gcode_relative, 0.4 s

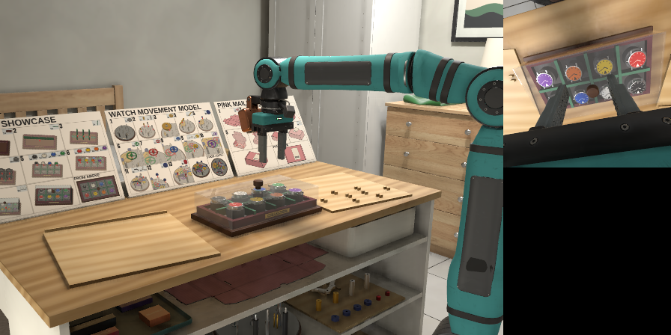R 582 -87 185, 0 0 -100, 42 91 0, 55. Base. Camera 47 1175 485, 42 -88 -23, -90 -43 1

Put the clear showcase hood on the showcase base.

M2
